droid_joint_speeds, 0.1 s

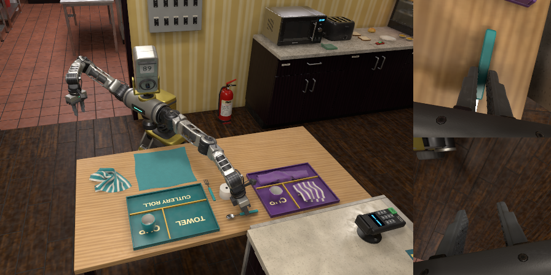R joints 147 55 -120 115 -55 96 -47, 345 -241 183, 0 0 -100, 99 16 0, 40. L joints 81 84 -68 25 59 -87 -92, 178 833 25, -23 28 -93, 54 83 11, 13. Torso joints 289. Base. Camera 1103 1322 1178, -63 -51 -58, -65 76 4

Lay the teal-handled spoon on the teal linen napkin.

[-0.01, 0.00, 0.00, -0.01, 0.00, 0.00, 0.00, 0.64, 0.14, 0.15, 0.10, 0.33, -0.18, -0.26, 0.07, 0.92, 0.000, 0.000, 0.000, 0.00]
